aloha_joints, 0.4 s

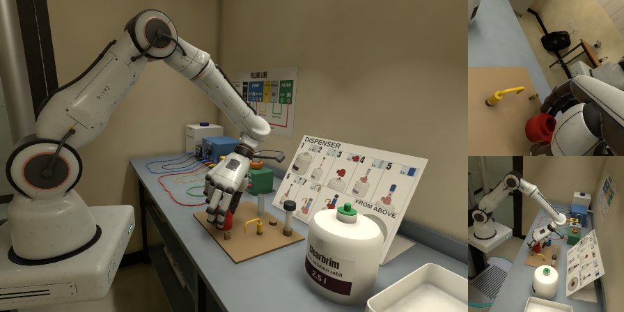R joints -27 34 97 -40 106 120, 457 166 805, -17 11 -98, -61 -79 1, 67, tips 21 22 176, 33 111 178, 9 111 178, -14 57 94, -30 55 85. Torso joints 444. Base. Camera 353 -560 1182, 17 96 -24, 99 -17 2
[-0.468, 0.593, 1.698, -0.704, 1.846, 2.089, 0.49, 0.021, 0.022, 0.176, 0.033, 0.111, 0.178, 0.009, 0.111, 0.178, -0.014, 0.057, 0.094, -0.030, 0.055, 0.085, 0.444, 0.000, 0.000, 0.000]

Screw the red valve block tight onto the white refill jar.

[-0.467, 0.593, 1.705, -0.698, 1.833, 2.096, 0.47, 0.021, 0.025, 0.176, 0.033, 0.108, 0.178, 0.009, 0.109, 0.178, -0.014, 0.058, 0.094, -0.030, 0.055, 0.085, 0.444, 0.000, 0.000, 0.000]
